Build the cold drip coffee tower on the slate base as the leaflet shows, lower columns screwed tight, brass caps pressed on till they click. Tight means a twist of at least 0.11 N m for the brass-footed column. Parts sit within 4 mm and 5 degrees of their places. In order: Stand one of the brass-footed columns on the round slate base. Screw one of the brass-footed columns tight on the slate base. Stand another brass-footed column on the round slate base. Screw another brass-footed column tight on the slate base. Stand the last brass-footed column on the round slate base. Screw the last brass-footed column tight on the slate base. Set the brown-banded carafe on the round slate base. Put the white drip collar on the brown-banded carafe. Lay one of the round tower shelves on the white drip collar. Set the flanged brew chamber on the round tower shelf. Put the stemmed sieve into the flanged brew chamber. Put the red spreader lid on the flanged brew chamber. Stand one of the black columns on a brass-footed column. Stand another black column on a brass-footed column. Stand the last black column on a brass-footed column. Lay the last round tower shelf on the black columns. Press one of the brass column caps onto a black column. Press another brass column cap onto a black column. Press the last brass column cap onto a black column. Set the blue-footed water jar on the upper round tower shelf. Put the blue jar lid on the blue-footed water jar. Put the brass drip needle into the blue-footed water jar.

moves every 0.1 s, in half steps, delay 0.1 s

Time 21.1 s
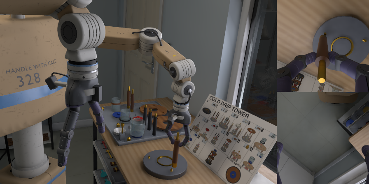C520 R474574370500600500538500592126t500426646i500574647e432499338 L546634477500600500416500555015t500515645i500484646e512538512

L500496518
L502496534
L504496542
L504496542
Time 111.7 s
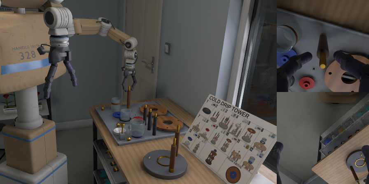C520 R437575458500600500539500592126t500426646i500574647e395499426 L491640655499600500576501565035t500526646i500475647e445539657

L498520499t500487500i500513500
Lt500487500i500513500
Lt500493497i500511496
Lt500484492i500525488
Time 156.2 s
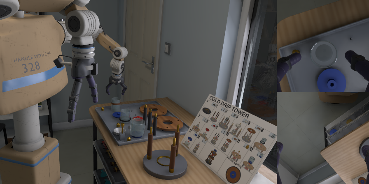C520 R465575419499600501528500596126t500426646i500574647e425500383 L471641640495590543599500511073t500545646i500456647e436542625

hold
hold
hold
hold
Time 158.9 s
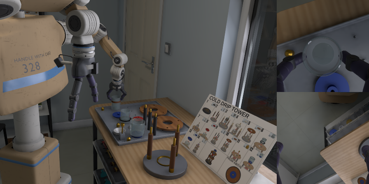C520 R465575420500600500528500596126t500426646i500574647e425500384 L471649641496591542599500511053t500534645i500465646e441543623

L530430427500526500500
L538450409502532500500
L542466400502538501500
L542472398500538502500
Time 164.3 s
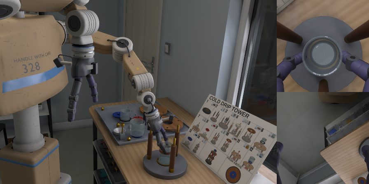C520 R464575420500600500528500596126t500426646i500574647e425500384 L537650494542590490477500403053t500534645i500465646e483553539

hold
hold
L497496503
hold
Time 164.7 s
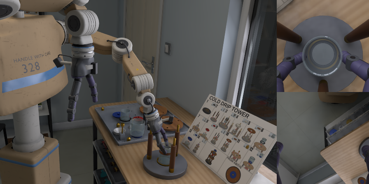C520 R464575420500600500528500596126t500426646i500574647e425500384 L537650494542590490477500403053t500534645i500465646e483553539

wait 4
Lt500482496i500527493
Lt500497500i500505500
L497496503t500502500i500498500
Lt500503500i500497500
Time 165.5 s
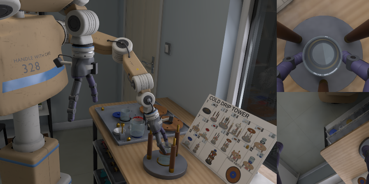C520 R464575420500600500528500596126t500426646i500574647e425500384 L537650494542590490477500403055t500536646i500464647e483553539

Lt500505500i500495500
Lt500505500i500495500
hold
L498492500t500505500i500496500
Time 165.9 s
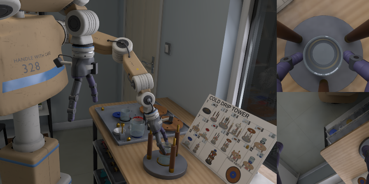C520 R464575420500600500528500596126t500426646i500574647e425500384 L537650495542590490477500403066t500541646i500459647e483553539

L497468503500498500500t500503500i500497500
L492442508500490502500t500505500i500495500
L479426523500470508500
L466426539502446516500
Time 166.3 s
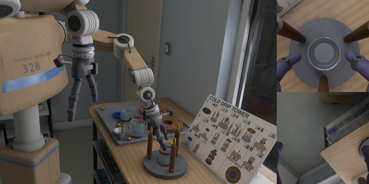C520 R464575420500600500528500596126t500426646i500574647e425500384 L535641496541591493485499401076t500547646i500454647e485546542

L457440553501428522500i500498500
L452464559498420525500
L447478564495416524500
L447486564493416522500e504488516
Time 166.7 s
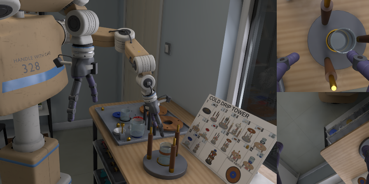C520 R464575420500600500528500596126t500426646i500574647e425500384 L528633506528596507531498405078t500548646i500453647e485542543

L450492565489416521500e505478532
L448496568484414520500e508476552
L446502568482416519500e505484573
L448504568481416517500e498498587
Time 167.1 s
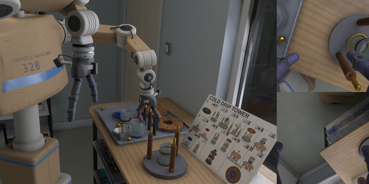C520 R464574420500600500527500596126t500426646i500574647e426499384 L517632519509599509578498438079t500548646i500453647e486538552

L446508568478414513500e490516607
L446508566478416509500e478524618
L444508567477416505500e464524626
L444510567476416502500e451530624
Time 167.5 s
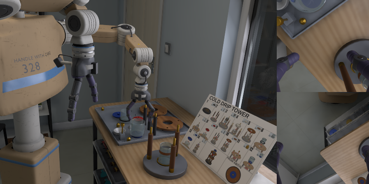C520 R464575420500600500528500596126t500426646i500574647e425500384 L507634532501600496600499492079t500548646i500453647e484540574

L447508564477416497500
L445510564478418493500
L445508562479418490500
L442508561481418488500
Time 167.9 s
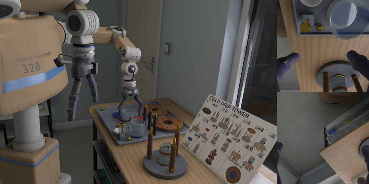C520 R465574420500600500528500596126t500426646i500574647e425500384 L496636545511598483587499550079t500548646i500453647e471545599

L446510558482420484500
L446514558485420481500
L450522551488430482500
L460534538492444485500
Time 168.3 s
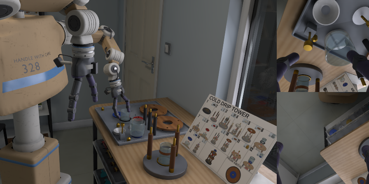C520 R464574420500600500528500596126t500426646i500574647e425500384 L486639557532593484546499589079t500548646i500453647e453547616

L473564527496462491500
L485588514499480494500
L493586506e519544477
L496566501
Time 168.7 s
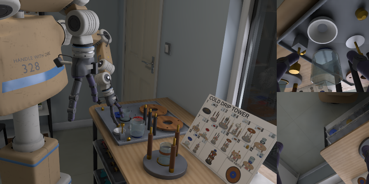C520 R465575420500600500528500596126t500426646i500574647e426500384 L482653563540591491523500597079t500548646i500453647e449553617

L498536499500502498500
L495512497
hold
hold
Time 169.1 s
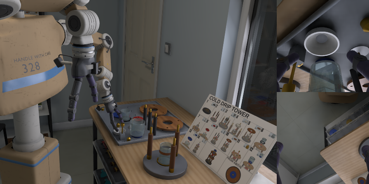C520 R464575420500600500528500596126t500426646i500574647e426500384 L482660563541591491523500597079t500548646i500453647e451557615

hold
hold
L499498496
L499498494
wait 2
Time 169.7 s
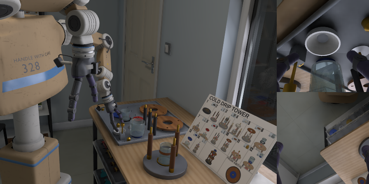C520 R464575420500600500528500596126t500426646i500574647e426500384 L482660562541591490523500597079t500548646i500453647e452558614

hold
L498514500
L498530500t500494500i500506500
L496536501t500488500i500512500
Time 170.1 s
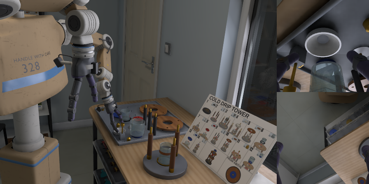C520 R464574420500600500528500596126t500426646i500574647e426500384 L482662562541591490523500597078t500548646i500453647e452558614

L498530499t500488500i500512500
L498518499t500498500i500504500
Lt500490499i500516498
Lt500478495i500531491
